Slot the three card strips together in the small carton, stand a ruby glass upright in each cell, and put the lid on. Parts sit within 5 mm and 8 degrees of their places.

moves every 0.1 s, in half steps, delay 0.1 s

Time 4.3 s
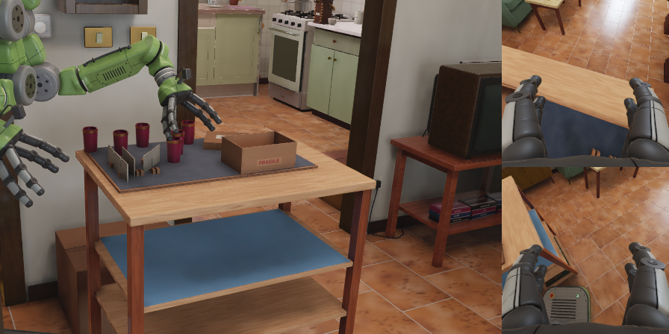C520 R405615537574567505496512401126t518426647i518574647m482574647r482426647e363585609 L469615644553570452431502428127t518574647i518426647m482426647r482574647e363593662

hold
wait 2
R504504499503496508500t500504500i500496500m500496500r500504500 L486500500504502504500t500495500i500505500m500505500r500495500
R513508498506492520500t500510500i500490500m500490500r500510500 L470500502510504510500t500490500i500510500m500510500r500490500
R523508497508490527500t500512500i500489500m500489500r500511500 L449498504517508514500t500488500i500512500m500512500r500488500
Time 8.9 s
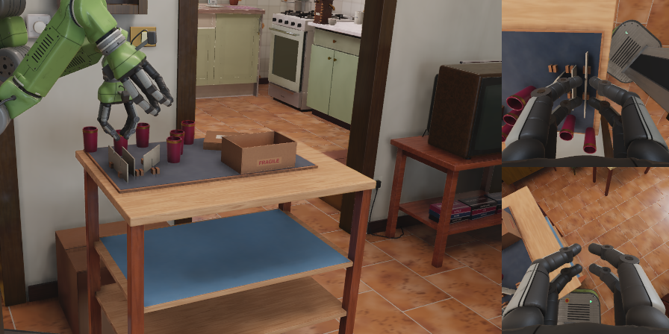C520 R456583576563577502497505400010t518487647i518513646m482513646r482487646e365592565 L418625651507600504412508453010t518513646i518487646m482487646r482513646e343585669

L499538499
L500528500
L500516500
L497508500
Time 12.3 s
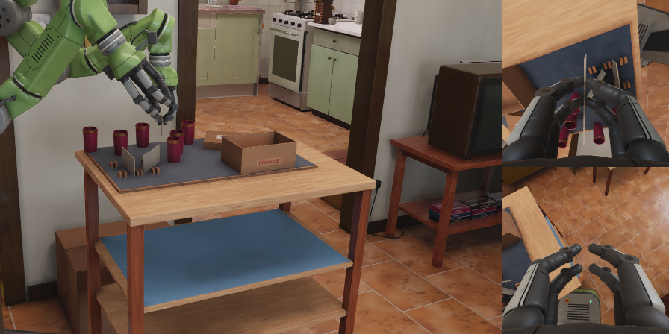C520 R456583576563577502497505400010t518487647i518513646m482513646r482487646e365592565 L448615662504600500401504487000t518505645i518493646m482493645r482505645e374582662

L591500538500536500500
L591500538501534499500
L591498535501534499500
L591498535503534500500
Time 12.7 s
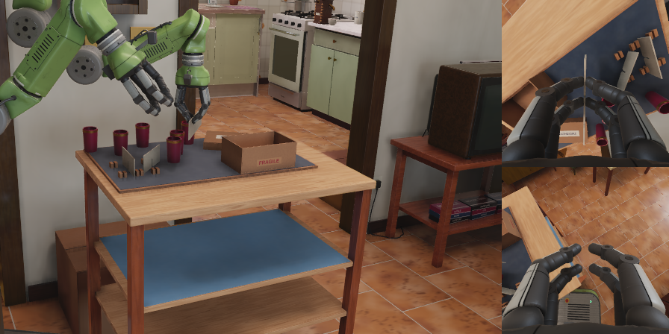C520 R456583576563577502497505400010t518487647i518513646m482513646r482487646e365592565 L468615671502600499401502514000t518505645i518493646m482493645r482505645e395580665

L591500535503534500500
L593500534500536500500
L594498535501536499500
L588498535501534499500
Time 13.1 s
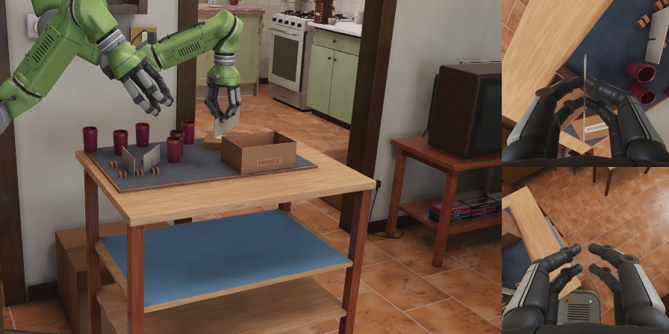C520 R456583576563577502497505400010t518487647i518513646m482513646r482487646e365592565 L489615679500600499408500540000t518505645i518493646m482493645r482505645e416575669

L581500531501530499500
L560502522503522497500
L534508511503514497500
L514512503
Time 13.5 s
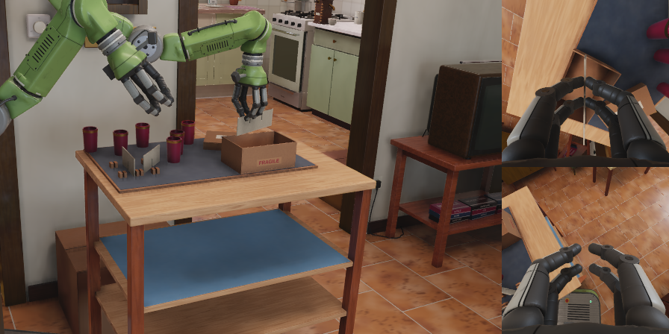C520 R456584576563577502497505400010t518487647i518513646m482513646r482487646e365592565 L506615686498600499419499559000t518505645i518493646m482493645r482505645e432565674

L501510499501502496500
Le496478499
hold
Le501470501
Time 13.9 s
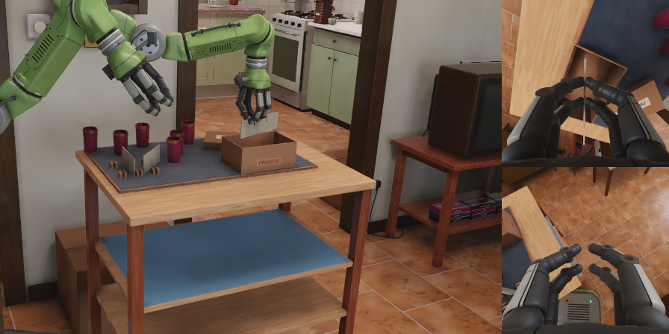C520 R456583576563577502497505400010t518487647i518513646m482513646r482487646e365592565 L508617687500600500421500561000t518505645i518493646m482493645r482505645e432564674

Le501470501
Le503470500
L499498499
L499500499
L499508501
L497518503500502500500
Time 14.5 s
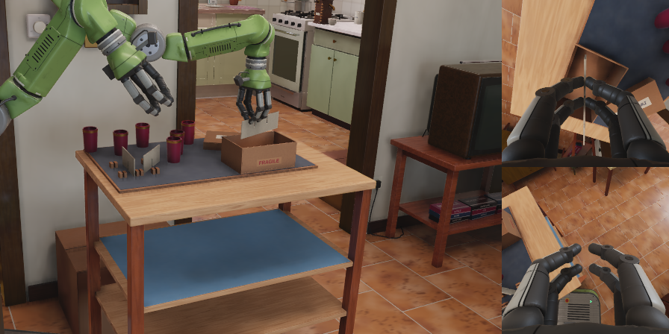C520 R456583576563577502497505400010t518487647i518513646m482513646r482487646e365591565 L508617687500600500421500561000t518505645i518493646m482493645r482505645e432564674

L497528503500504500500
L497534503500508500500
L493536504500518500500
L490538507500528500500
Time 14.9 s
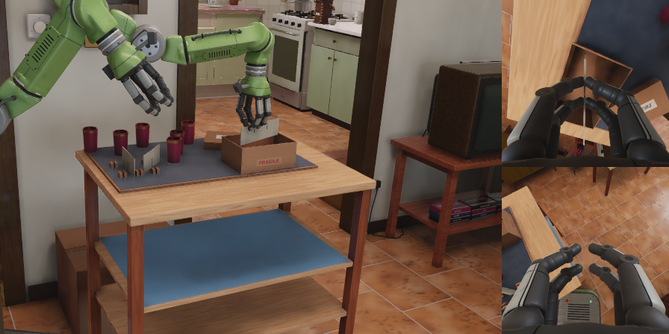C520 R456583576563577502497505400010t518487647i518513646m482513646r482487646e365591565 L508623687500600500423500564000t518505645i518493646m482493645r482505645e432565674

L490538507500534500500
L490536507499536499500
L490536507500532500500
L492536506501524499500
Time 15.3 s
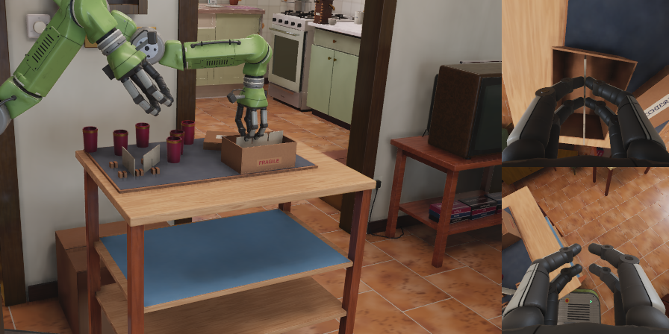C520 R456583576563577502497505400010t518487647i518513646m482513646r482487646e365591565 L507632689499600499441500581000t518505645i518493646m482493645r482505645e431567675

L494532503501514499500
L494526500
L497518500
L499510499
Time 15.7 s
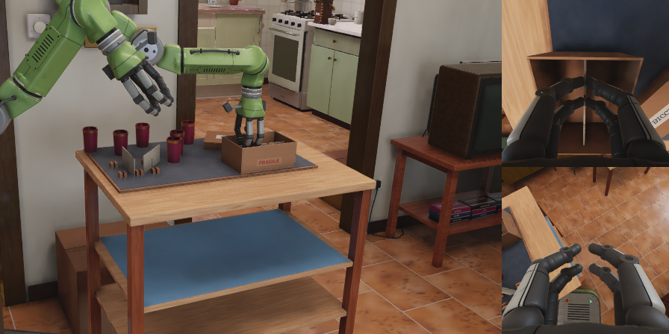C520 R456583576563577502497505400010t518487647i518513646m482513646r482487646e365591565 L506640690499600500451500587000t518505645i518493646m482493645r482505645e431568675

hold
hold
hold
Lt500483490i500527484m500526485r500476486
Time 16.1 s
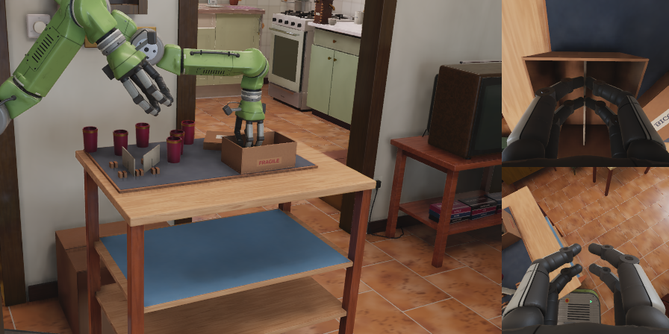C520 R456583576563577502497505400010t518487647i518513646m482513646r482487646e365591565 L506641690500600500451500587000t518505645i518493646m482493646r482505645e431568675

Lt500494497i500510496m500509496r500491496
Lt500501500i500499500m500499500r500501500
L496502499t500501500m500499500
Lt500501500i500499500m500499500r500501500
Lt500502500i500498500m500498500r500502500
Lt500503500i500497500m500498500r500503500
Lm500497500
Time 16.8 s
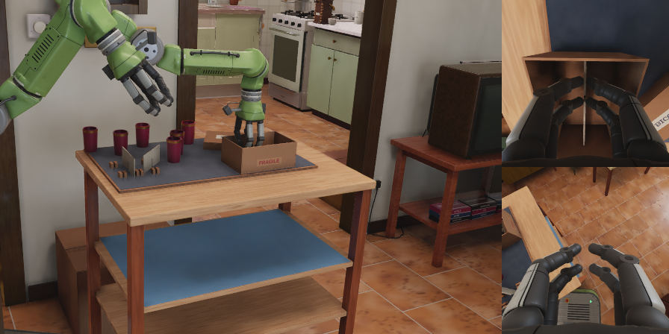C520 R456583576563577502497505400010t518487647i518513646m482513646r482487646e365591565 L506641690500600500451500587003t518508646i518490646m482490646r482508646e431568675

Lt500502500i500499500m500499500r500502500
Lt500502500m500499500r500502500
Lr500502501
Lt500502501i500499501m500499501r500502501
hold
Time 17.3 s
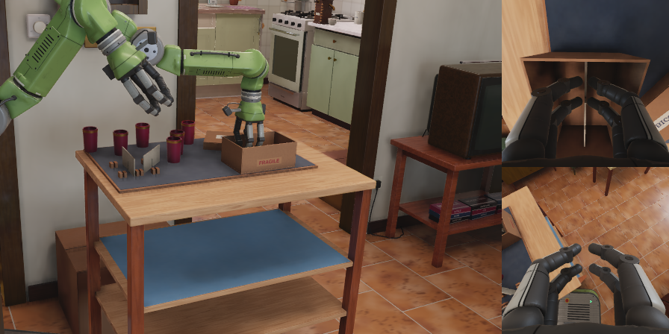C520 R456583576563577502497505400010t518487647i518513646m482513646r482487646e365591565 L506642690500600500451500587008t518511646i518488646m482488646r482511646e431568675

hold
hold
hold
hold
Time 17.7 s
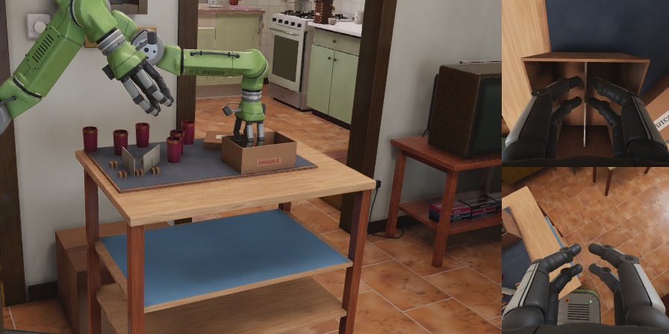C520 R456583576563577502497505400010t518487647i518513646m482513646r482487646e365591565 L506642690500600500451500587010t518513647i518487647m482487647r482512646e431568675

L497496497
hold
L496496499
hold
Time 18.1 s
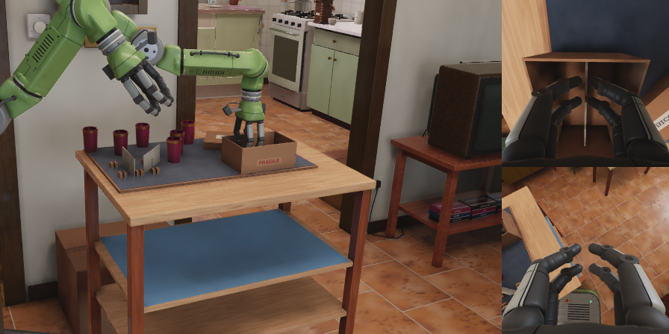C520 R456583576563577502497505400010t518487647i518513646m482513646r482487646e365591565 L506641690500600500451500587010t518513647i518487647m482487647r482512646e431568675

hold
hold
hold
hold
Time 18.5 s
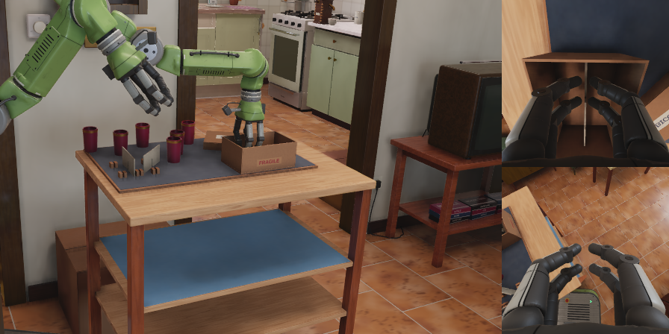C520 R456583576563577502497505400010t518487647i518513646m482513646r482487646e365591565 L506641690500600500451500587010t518513647i518487647m482487647r482512646e431568675

Lt500495500i500506500m500506500r500495500
hold
Lt500494500i500506500m500506500r500495500
Lt500495500i500506500m500505500r500495500
L499494499t500495498i500509496m500509496r500492497
